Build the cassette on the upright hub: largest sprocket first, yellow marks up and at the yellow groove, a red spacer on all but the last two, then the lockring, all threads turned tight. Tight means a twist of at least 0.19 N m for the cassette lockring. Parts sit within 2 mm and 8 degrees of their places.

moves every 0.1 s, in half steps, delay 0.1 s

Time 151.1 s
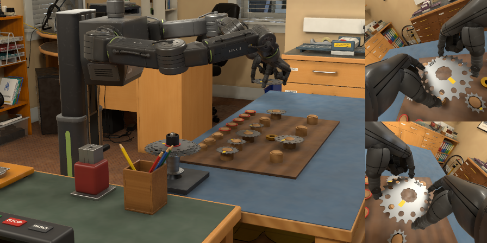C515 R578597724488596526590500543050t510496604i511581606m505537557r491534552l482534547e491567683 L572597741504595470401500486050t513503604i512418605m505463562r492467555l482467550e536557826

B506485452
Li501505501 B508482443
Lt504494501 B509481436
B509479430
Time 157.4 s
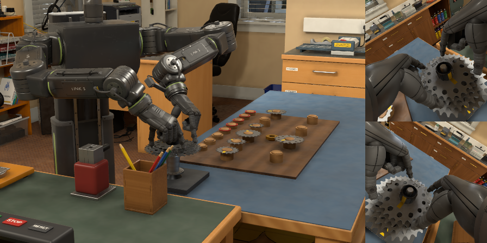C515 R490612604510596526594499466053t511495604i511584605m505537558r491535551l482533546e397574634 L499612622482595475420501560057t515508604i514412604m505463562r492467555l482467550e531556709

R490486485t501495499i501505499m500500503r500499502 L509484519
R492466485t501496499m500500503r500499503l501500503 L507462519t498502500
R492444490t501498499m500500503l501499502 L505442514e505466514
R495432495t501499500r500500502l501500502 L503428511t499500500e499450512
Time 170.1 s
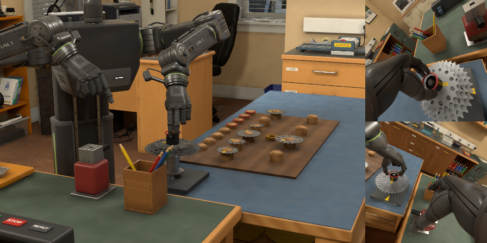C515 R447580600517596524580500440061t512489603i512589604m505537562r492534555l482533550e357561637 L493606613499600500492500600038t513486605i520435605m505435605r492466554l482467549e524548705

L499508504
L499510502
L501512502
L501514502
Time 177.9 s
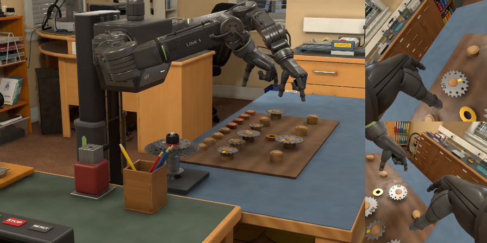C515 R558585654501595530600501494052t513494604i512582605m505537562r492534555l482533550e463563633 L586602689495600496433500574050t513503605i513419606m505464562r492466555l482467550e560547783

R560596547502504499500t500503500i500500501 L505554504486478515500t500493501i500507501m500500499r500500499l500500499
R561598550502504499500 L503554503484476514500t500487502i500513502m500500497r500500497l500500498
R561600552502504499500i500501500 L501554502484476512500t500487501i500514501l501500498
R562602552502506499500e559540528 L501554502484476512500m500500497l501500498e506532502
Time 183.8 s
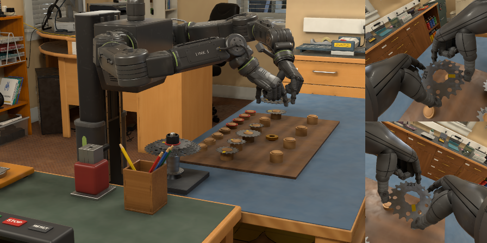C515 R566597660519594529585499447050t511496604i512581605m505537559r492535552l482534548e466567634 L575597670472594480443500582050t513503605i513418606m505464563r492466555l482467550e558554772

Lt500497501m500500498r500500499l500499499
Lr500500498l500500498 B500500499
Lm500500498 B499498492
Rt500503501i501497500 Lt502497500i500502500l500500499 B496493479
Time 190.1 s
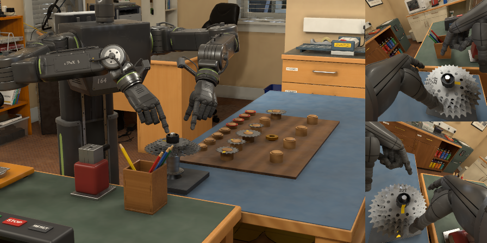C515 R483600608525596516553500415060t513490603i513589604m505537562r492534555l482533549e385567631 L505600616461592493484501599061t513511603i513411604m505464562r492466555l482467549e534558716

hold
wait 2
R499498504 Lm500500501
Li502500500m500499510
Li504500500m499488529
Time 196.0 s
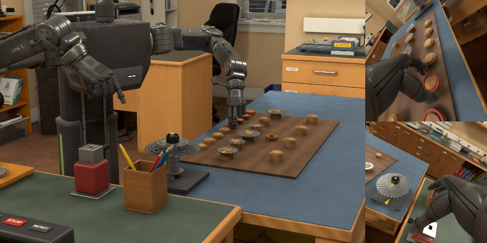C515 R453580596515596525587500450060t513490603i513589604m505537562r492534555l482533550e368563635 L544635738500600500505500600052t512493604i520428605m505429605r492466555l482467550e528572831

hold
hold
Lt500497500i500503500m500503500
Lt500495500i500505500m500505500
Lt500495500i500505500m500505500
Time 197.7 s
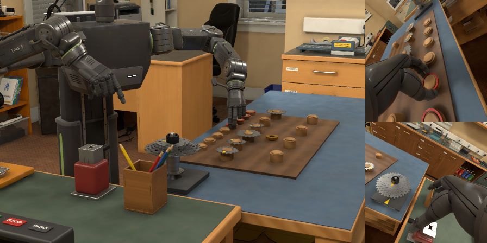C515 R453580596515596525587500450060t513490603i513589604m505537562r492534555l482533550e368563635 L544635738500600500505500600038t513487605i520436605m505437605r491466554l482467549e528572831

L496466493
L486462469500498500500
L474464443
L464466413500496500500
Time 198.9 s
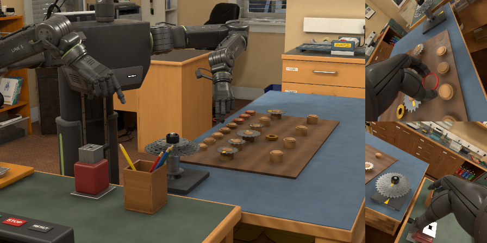C515 R453580596515596525587500450060t513490603i513589604m505537562r492534555l482533550e368563636 L528620699500600501497499600038t513487605i520436605m505437605r491466554l482467549e555561788

L446464371498492501500e513462340
L446464371498492501500
L445464373498492499500
L445466373496492499500
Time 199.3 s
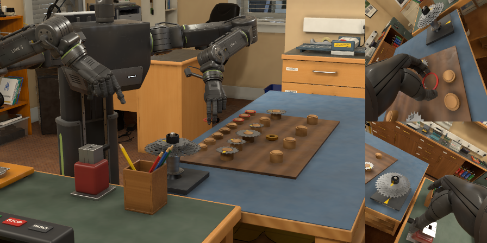C515 R453580596515596525587500450060t513490603i513589604m505537562r492534555l482533550e368563636 L521615681500600501493499600038t513487605i520436605m505437605r491466554l482467549e557556769

L445466373496492499500
L445466373498492499500e454480363
L445466373498492499500e445478369
L445466373e437482375
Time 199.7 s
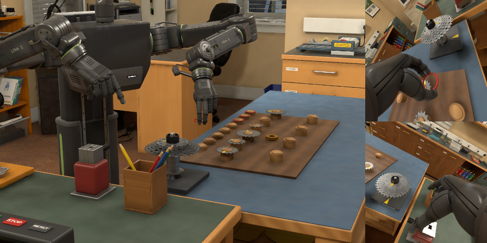C515 R453580596515596525587500450060t513490603i513589604m505537562r492534555l482533550e368563636 L513610661500600501489499599038t513487605i520436605m505437605r491466554l482467549e552553746

L447466374498494499500e431490382
L447466374498492499500e423492388
L449466374498492501500e415498392
L449466376498492501500e408500398
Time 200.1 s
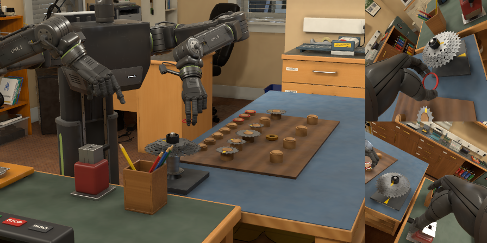C515 R453580596515596525587500450060t513490603i513589604m505537562r492534555l482533550e368563636 L504605640500600501485499599038t513487605i520436605m505437605r491466554l482467549e541550726

L452468381496492499500
L456480395496494499500
L464498413496494499500
L476518442
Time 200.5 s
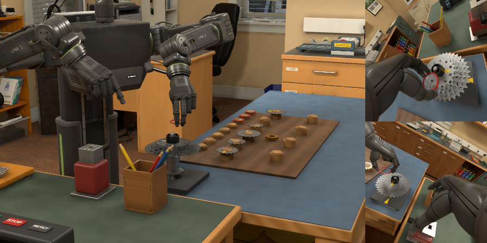C515 R453580596515596526587500450060t513490603i513589604m505537562r492534555l482533550e368563636 L496601621500600501481499598038t513487605i520436605m505437605r491466554l482467549e527550711

L490530468
L499526489
L502516499
hold
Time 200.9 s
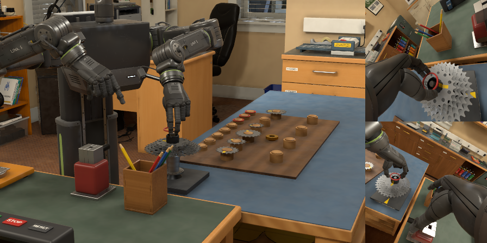C515 R453580596515596526587500450060t513490603i513589604m505537562r492534555l482533550e368563636 L493604613500600500480500598038t513487605i520436605m505437605r491466554l482467549e520554705

hold
hold
hold
hold
hold
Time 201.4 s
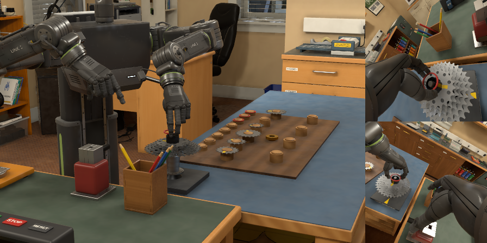C515 R453580596515596526587500450060t513490603i513589604m505537562r492534555l482533550e368563636 L493605613500600500480500598038t513487605i520436605m505437605r491466554l482467549e520554705

L502498507
hold
hold
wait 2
L501500504
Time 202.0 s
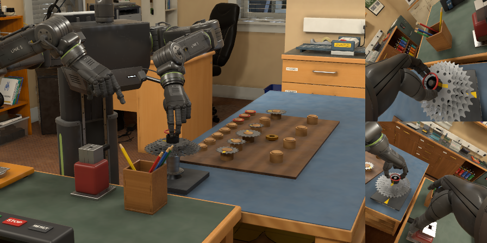C515 R453580596515596526587500450060t513490603i513589604m505537562r492534555l482533550e368563636 L493605613500600500480500598038t513487605i520436605m505437605r491466554l482467549e520554706

L503502505t501498500
hold
hold
hold
Lt500498500
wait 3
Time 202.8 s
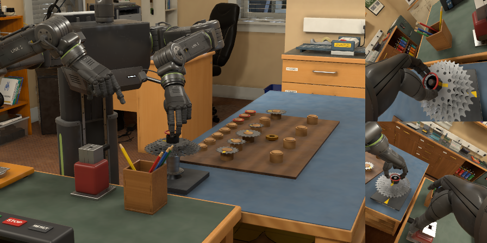C515 R453580596515596526587500450060t513490603i513589604m505537562r492534555l482533550e368563636 L494606613500600500480500598038t513486605i520436605m505437605r491466554l482467549e520555706

L501500504
L501504504
L501508504
L501510504
L499512502
L499514502t499499500
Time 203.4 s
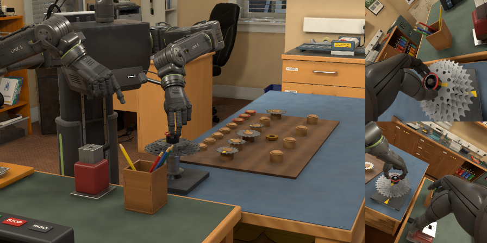C515 R453580596515596526587500450060t513490603i513589604m505537562r492534555l482533550e368563636 L494607613500600500480500598038t513486605i520436605m505437605r491466554l482467549e521555706

L499516502
L501516504
L501516504
hold
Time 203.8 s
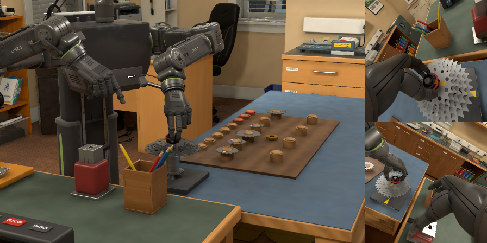C515 R453580596515596526587500450060t513490603i513589604m505537562r492534555l482533550e368563636 L494609613500600500480500598038t512487605i520436605m505437605r491466554l482467549e520557705

hold
hold
hold
L499496504t500499500
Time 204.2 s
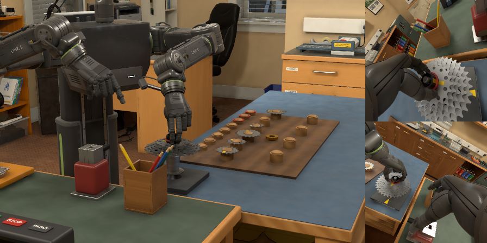C515 R453580596515596526587500450060t513490603i513589604m505537562r492534555l482533550e368563636 L494610613500600500480500598038t512487605i520436605m505437605r491466554l482467549e520557705

L499488504t500501500i500499500m500499500
L499478504t500502500i500498500m500498500e494484498
L501462504t500503500i500497500m500497500
L501448504t500503500i500497500m500496500
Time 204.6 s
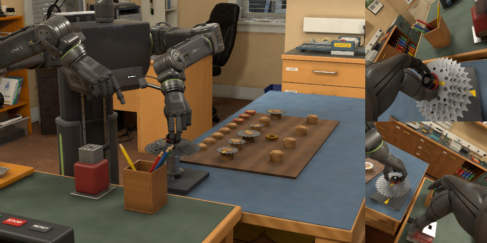C515 R453580596515596526587500450060t513490603i513589604m505537562r492534555l482533550e368563636 L493609613500600500480500598040t512487605i520435605m505436605r491466554l482467549e520556705

L501440502t500505500i500494500m500493500r500500501
L501440502l500500501
L499456504
L499474504m500499500
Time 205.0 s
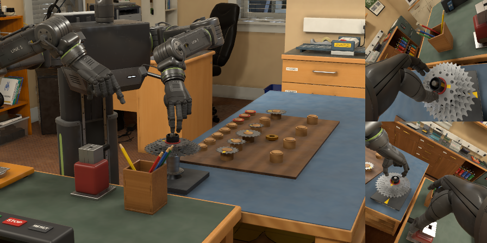C515 R453580596515596526587500450060t513490603i513589604m505537562r492534555l482533550e368563636 L494600613500600500480500598051t512492605i520429606m505429605r491466555l482467550e520551706

hold
hold
hold
hold
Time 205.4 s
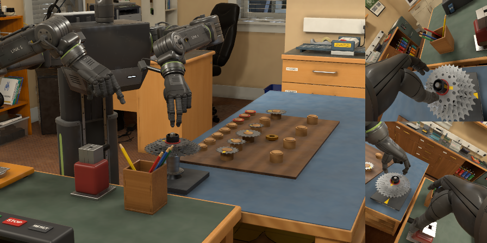C515 R453580596515596526587500450060t513490603i513589604m505537562r492534555l482533550e368563636 L494598613500600500480500598052t512493605i520428606m505428605r491466555l482467550e520551706

Li499499500m500501500
Lt500504500i498495500m499510497
Lt500510500i495489500m499528482
Lt500515499i495485499m500532467
Lt501514498i495488498m501523463
Lm501509475
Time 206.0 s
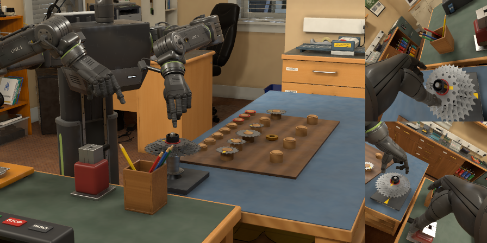C515 R453580596515596526587500450060t513490603i513589604m505537562r492534555l482533550e368563636 L494598613500600500480500598057t512507604i515413605m505461575r491466555l482467550e520551706

Lt500504499
Lm500501496
Lm500500498
hold
R512504516500502500500t500505501i500495501 L509502513t500495501i499510501
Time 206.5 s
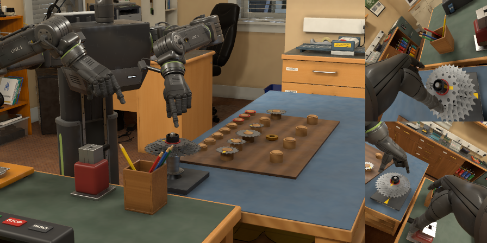C515 R453580596515596526587500450060t513490603i513589604m505537562r492534555l482533550e368563636 L494598613500600500480500598061t512511603i513411604m505463563r491466555l482467550e520551706

R531512538500506500500t500509501i500490502e502500499 L523506531499502504500t500490501
R553524562500510500500t500508502i500492502l500500499e507496498 L540512552500504506500t500496501i500507501
R573532582500512500500t500502500i500497500e512502495 L554518569500504508500t500492502i500509501m500500499r500500499l500500499
R584538593500514500500t500501500i500498500e521508491 L563522581499506510500t500499500i500501500m500501500r501500500l501500500
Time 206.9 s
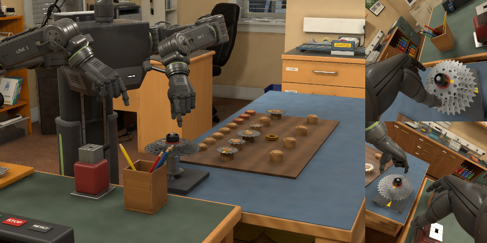C515 R458582601516596525585500447048t513498605i513581606m505537562r492534555l482533550e368563636 L497599618498600500481500598050t512504604i512420605m505463562r491466555l482467550e525551709

R589540599502516499500t500507501i500493501m500500499r500500499e532508488 L566524586499506510500t500497500i500499500m500501500
R591542601502516499500t500502500i500499500m500500501r500499500l501500500 L569524589499508510500m500500501r500500501
R592542604501516498500t500504500i500495500m500500499r500500499 L568524591499508510500
R592542604501516498500t500497499i500503499m500500501r500500501 L570524592499508510500e569518596
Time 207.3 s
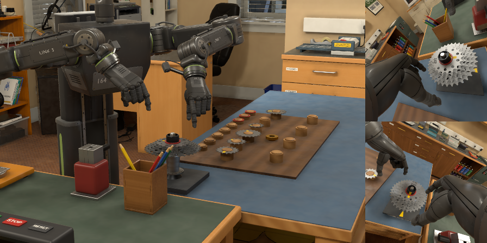C515 R472589616518595524580501440043t513501605i513577606m505537562r492534555l482533550e372564634 L508603631493600499484500599046t513501605i512421605m505464563r492466555l483467550e538553721

R592542604501516498500t500501500i500498500m500500499 L570524592499508512500
R592542604501518498500t500498500i500504500m500500501 L570526592499508512500
R594542604501518498500t500499500 L570526592501508511500
R594542604501518496500e608516492 L570526592501508511500
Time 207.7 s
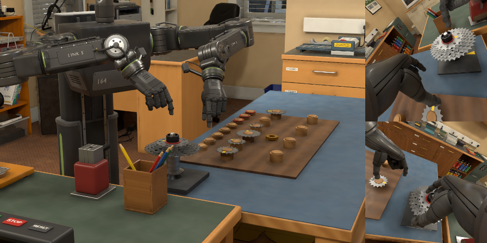C515 R487596632520595523574500433044t513501605i513578606m505537562r492534556l482533550e384566631 L518607644487599498488501599046t512501605i513421605m505463563r492466556l483467550e549556737

R592544604501516496500e616512499 L570524592501508511500
R592542604501516496500e625502507 L570526592499508510500e528526601
R592544604501516498500e631496515 L570526592499508510500e521528597
R592540602501518498500e634474524 L571524590499508510500e515520597
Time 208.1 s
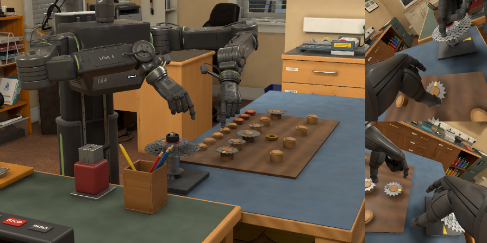C515 R502603648523595521567500426046t513500605i513579606m505537563r492534556l482533550e402567630 L530612659482598498493500600046t512501605i513421605m505463563r492466556l483467550e555560753

R591542601501518498500e636464535 L569526589501506511500
R591542601501518498500e638458548 L569524589501506511500e502524590
R589544601501516498500e637468560 L569524589501508511500e502528585
R589544601501516498500e634476572 L569526589499508510500e499526581
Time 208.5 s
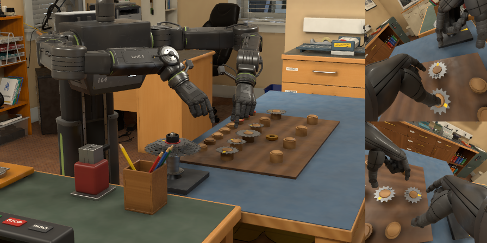C515 R518610664525595520560500420046t513500605i513579606m505537563r492534556l482533550e424563635 L541616673476597499496500600046t512501605i513421605m505463563r492466556l483467550e557563769

R589542599501516498500e629484583 L569524589499508510500
R589542599501518496500 L566524586501508511500
R587540598499518496500e612546593 L561524581501508511500
R582540593501516496500e595572594 L555524573500506508500e495514532
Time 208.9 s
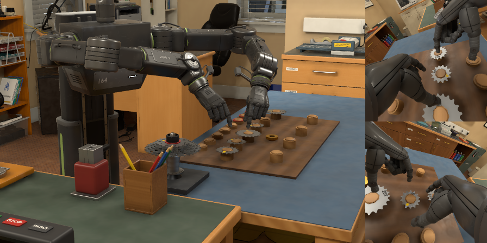C515 R533617679528594518552500415046t513500605i513579606m505537563r492534556l482533550e445560647 L552620687470595500501500600046t512501605i513421605m505463563r492466556l483467550e557567781

R572540584501514498500 L549524565500506506500e492512535
R558540568501512498500 L538526552501504504500
R540540550e541556563 L525528538501502504500
R525532532501506498500e523552544 L515524523
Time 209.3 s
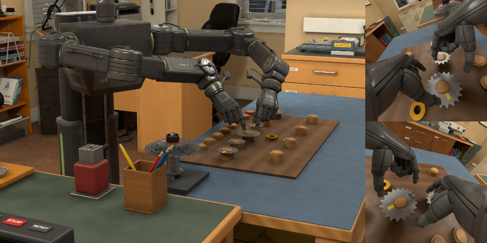C515 R545625693530594515545500411046t513500605i513579606m505537563r492534556l482533550e460571663 L561625697466594501504500600046t512501605i513421605m505463563r492466556l483467550e555569789

R510522515
R503510505 L501506504
hold
hold
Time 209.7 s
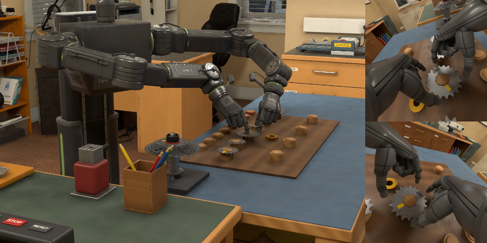C515 R547627695530594515544500410046t513500605i513579606m505537563r492534556l482533550e461576666 L562627698465594501504500600046t512501605i513421605m505463563r492466556l483467550e555570789

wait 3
L496498499
R496498499 L493498496
hold
R496498499
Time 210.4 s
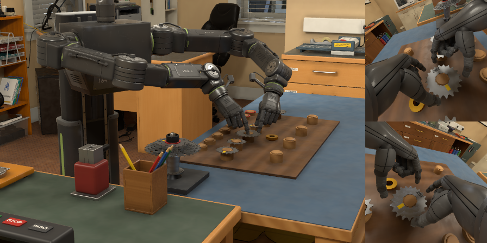C515 R547627695530594515544500410046t513500605i513579606m505537563r492534556l482533550e461576666 L562627698465594501504500600046t512501605i513421605m505463563r492466556l483467550e555570789

L494498498
hold
hold
hold
R498512501 L498510501
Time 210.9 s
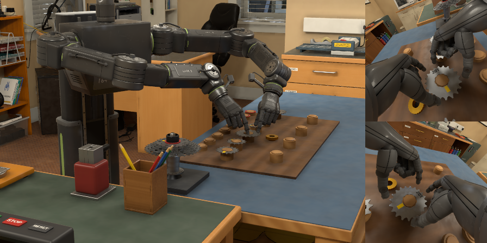C515 R547627695530594515544500410046t513500605i513579606m505537563r492534556l482533550e461576666 L561627698465594501504500600046t512501605i513421605m505463563r492466556l483467550e555570789

R498524501 L498524501
R498532501 L498530501
R496530501e498528506 L498530499
R496520501e500522506 L498520501
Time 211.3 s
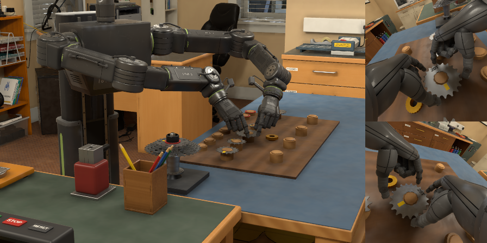C515 R547631695530594515544500410046t513500605i513579606m505537563r492534556l482533550e461578667 L561630698465594501504500600046t512501605i513421605m505463563r492466556l483467550e555571788

Re499516504
hold
hold
hold
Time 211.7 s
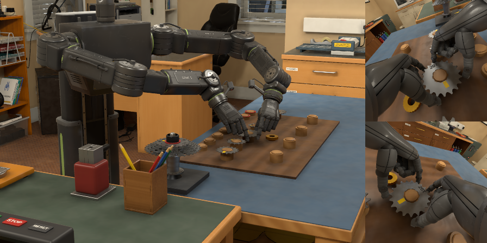C515 R547633695530594515544500410046t513500605i513579606m505537563r492534556l482533550e461581667 L561633698465594501504500600046t512501605i513421605m505463563r492466556l483467550e555571788

R502498501 L494498498
R504498501 L492498498
R505498504 L488498497
R505496504 L488496499
R504484501 L490484499
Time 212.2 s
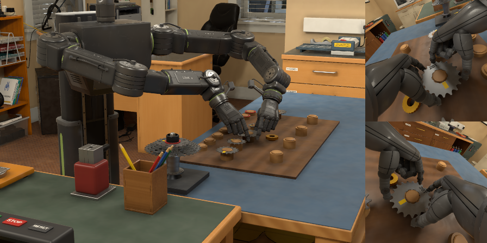C515 R548633695530594515544500410046t513500605i513580606m505537563r492534556l482533550e461581668 L560633698465594501504500600046t512501605i513421605m505463563r492466556l483467550e555571788

R499470498500498500500i500499500m500500499r500500499 L491472495
R485460479500492500500m500500498 L481460480500494500500t501499500
R471456455501484498500r500500498l500500499 L467458462500486500500
R454458427500474500500t501501500e441472413 L448458440500474500500i500502500m500500499r500500499
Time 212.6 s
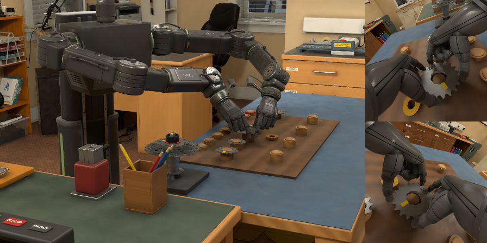C515 R547629694530594516546500411047t512499605i513580606m505537562r492534555l482533550e459578664 L559629696465594501502500600047t512502604i512420605m505463563r492466556l483467550e555570788

R440458407500468500500m500500499e422468400 L434458422500468500500m500500498l500500499
R431460394500462500500e404468395 L425458411498462499500r500500498
R429458389500460500500e392470400 L422460406498460499500
R427458387500458500500e384468408 L418458405498458499500m500500499l500500499
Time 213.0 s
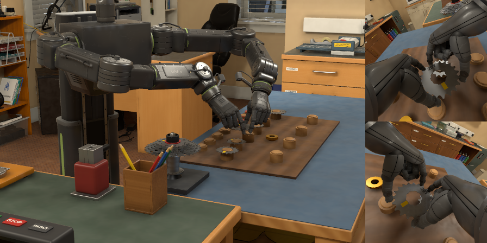C515 R540624682528594520558500419047t512499605i513579606m505537560r492534554l482533549e450575652 L551623686466594497488499599047t512502604i512421605m505463561r492466555l482467549e556568783

R428458385500458500500e381466420 L417458403498458499500i501500500
R428458385500458500500 L417458403498458499500
R428458385502458501500 L415458400498458499500
R428456385502458501500 L415458400498458499500t501499500m500500501
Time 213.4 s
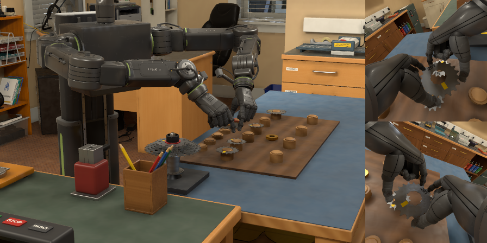C515 R529618664522594525575500434047t512499605i513580606m505537560r492534554l482533549e431570638 L538617670468594489466499594047t512502604i513421605m505463560r492467554l482467549e557564771

R428456385501458498500 L413458400498456501500r500500501l500500501e480480374
R430456385501458498500t500502500 L413458400498456501500e468478365
R430458385501458498500 L413456400498456499500e457476362
R429458387500458500500 L413458400498458499500e445478361
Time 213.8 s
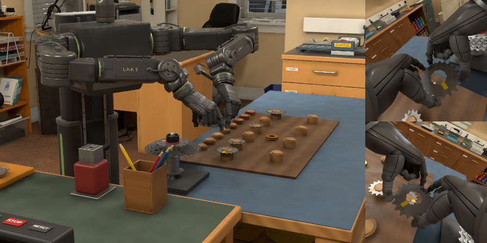C515 R518611646516594530588500453047t512499605i513580606m505537560r492534554l482533549e415566632 L525611654471594482446499584048t512502604i513421605m505463561r492467554l482467549e555561752

R429458387500458500500 L411458399498458499500e432480361
R431458390501458498500 L411458399498458499500e419478364
R432458392501458498500i500498500 L411458399498456499500e401460367
R433460397501458498500 L413460402498458499500e385442375
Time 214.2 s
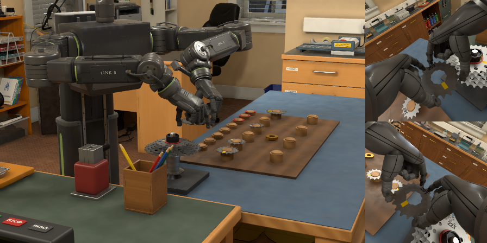C515 R505604625508594533597501477046t512499604i513580606m505537560r492534554l482533549e405567630 L510604636477594475426499567048t512502604i513421605m505463561r492467555l482467549e541556725

R436466402500460500500 L417466409498460499500e373436387
R447490421500466500500 L431490425498468499500e385452411
R461518444498474499500 L451516445498474499500e408482434
R477538469 L472536467
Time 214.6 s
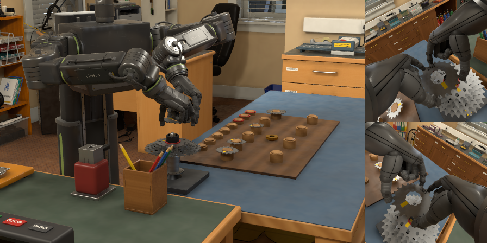C515 R495600610501594535600500497046t512499604i513578605m505537560r492534554l482533549e408568631 L498600621482594471414499551048t512502604i513420605m505463561r492467555l482467549e524548709

R491544487498492501500 L489542487
R498532499t501501500i500500501m500500501 L497532497
hold
R499506504r500500501
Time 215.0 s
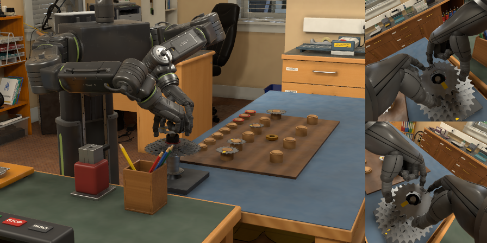C515 R493606607500594534600500502046t512499604i513579606m505537560r492534554l482533549e409570631 L496606618484594470411500546048t512502604i513420605m505463561r492467555l482467549e521550707

Ri500498500
hold
Rt501502501m500500499r500500499
hold
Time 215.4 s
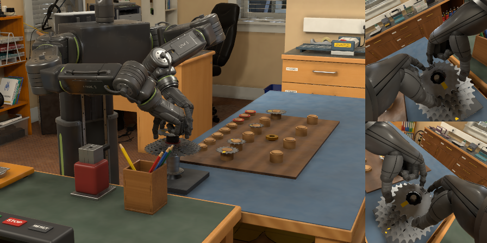C515 R493607607499594534600500502046t512499604i512579606m505537561r492534554l482533549e409570631 L495607618484594470411500546048t512502604i513420605m505463561r492467555l482467549e520550707

hold
R500498506 L501498504
R502498509 L504498507
hold
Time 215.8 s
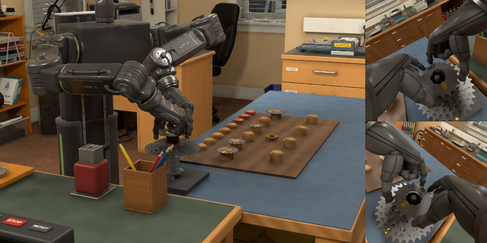C515 R493607607499594534600500502046t512499605i512579606m505537560r492534554l482533549e409570631 L495607618484594470411500546048t512502604i513420605m505463561r492467555l482467549e520550707

R502498507
Rt500502500
hold
Ri501498500
hold
